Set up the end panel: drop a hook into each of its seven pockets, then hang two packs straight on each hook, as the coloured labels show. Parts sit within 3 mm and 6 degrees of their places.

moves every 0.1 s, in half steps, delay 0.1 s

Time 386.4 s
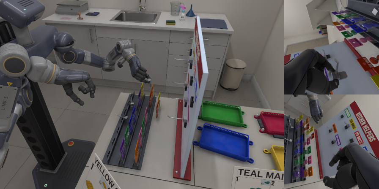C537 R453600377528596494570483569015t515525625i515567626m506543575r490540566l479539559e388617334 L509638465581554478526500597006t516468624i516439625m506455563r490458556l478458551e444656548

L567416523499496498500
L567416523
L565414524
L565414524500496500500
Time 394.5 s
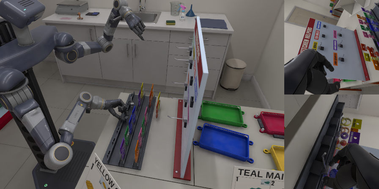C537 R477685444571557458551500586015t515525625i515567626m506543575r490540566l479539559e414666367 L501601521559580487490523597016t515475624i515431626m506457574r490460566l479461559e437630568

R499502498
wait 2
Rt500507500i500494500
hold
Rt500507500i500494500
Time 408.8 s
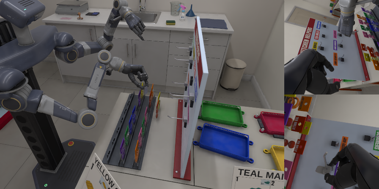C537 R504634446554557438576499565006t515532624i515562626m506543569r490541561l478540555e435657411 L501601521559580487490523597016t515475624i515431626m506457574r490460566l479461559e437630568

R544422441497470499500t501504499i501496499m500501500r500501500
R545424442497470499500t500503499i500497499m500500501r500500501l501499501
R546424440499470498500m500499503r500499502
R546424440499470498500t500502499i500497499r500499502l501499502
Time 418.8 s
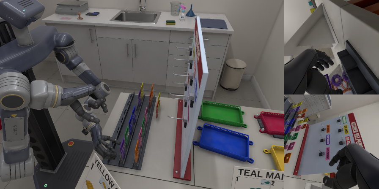C537 R467602359559580488548477585016t515525625i515568626m507544574r490541566l479539560e400635339 L469681386591538481520500598063t515492624i521414625m504414625r487414622l473415610e436678496

hold
L501498502
L512502501499500498500
L523508498
L529510495
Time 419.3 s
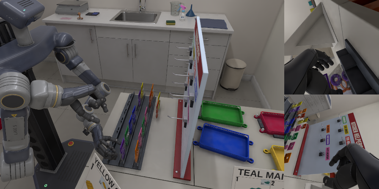C537 R467601359559580488548477585016t515525625i515568626m507544574r490541566l479539560e400635339 L471682386591537481520500598063t515492624i521414625m504414625r487414622l473415610e436678496

L527510496
L515504499
hold
hold
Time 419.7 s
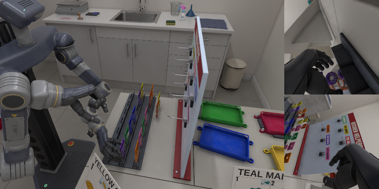C537 R467602359559580488548477585016t515525625i515568626m507544574r490541566l479539560e400635339 L476683385591537481520501598063t515492624i521414625m504414625r487414622l473415610e438677496

hold
hold
Lt500495500i500505500m500505500r500505500l499499499
Ll499499499
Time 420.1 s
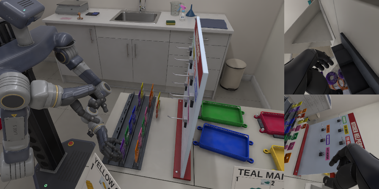C537 R467601359559580488548477585016t515525625i515568626m507544574r490541566l479539560e400635339 L476683385591537481520501598063t515492624i521414625m504414625r487414622l473415610e438677496

Lm500505500l499498499
Lt500495500m500501500l499500498
L498492501t500492500i500503500m500501500r500505500l499503498
L498476501
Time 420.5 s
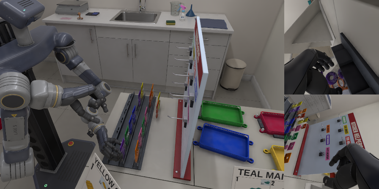C537 R467601359559580488548477585016t515525625i515568626m507544574r490541566l479539560e400635339 L476683385591537481520501598054t515488624i521419625m504419625r487418622l473417611e438677496

L499456503i500504500m500503500r500501500l500503499
L499444503i500504500r500501500e526474490
L499434503i500503500m500502500
L499420503t499495500i500502500m500501500
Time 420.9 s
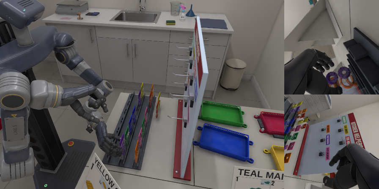C537 R467601359559580488548477585016t515525625i515568626m507544574r490541566l479539560e400635339 L476674385591537481520501598052t516487625i521420626m504420625r487420622l473421609e441674494

L503410507t499497500i500501500
L512406516m500500499
L530418534t499497500
L550444558
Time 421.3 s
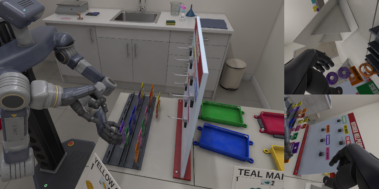C537 R467602359559580488548477585016t515525625i515568626m507544574r490541566l479539560e400635339 L477657386591537481520501598053t516487625i521419626m504419625r487420622l473421609e447666491

L566470572t499493499i500503499m500501500
L573488576500500500500t499491499
L571496577i500503500e509496573
L571498577t499494499
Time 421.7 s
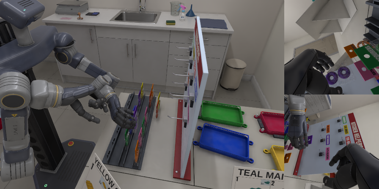C537 R467601359559580488548477585016t515525625i515568626m507544574r490541566l479539560e400635339 L493649402591537481521500598052t516487625i521420625m504419625r487420622l473421609e451664503

L573498576t498496499i500502500
L573500576t498497500
L572500579t498497500i500501500
L572500579t499497500l499501500
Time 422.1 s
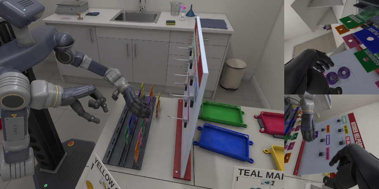C537 R467601359559580488548477585016t515525625i515568626m507544574r490541566l479539560e400635339 L509649418591537481521501598053t515488624i521420625m504419625r487420622l473421609e452663518

L569504569t499495499
L561512548502500499500t500494499i500502500
L551514526l500501500
L540508509l501501500
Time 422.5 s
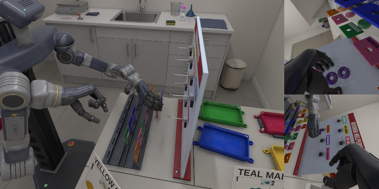C537 R467601359559580488548477585016t515525625i515568626m507544574r490541566l479539560e400635339 L523651431591537481521500598053t515487624i521419625m504419625r487420622l472421609e452660529

L526502498t499495500
L510498497t499496500
hold
Lt499496500i500501500
